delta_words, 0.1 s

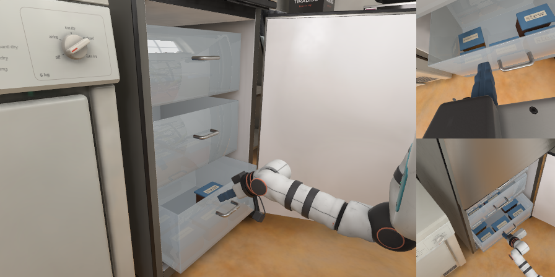R 46 430 732, -61 61 50, 63 0 78, 0. Camera 724, 0 31 95, 100 0 0

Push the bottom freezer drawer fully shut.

R down 20 near 1
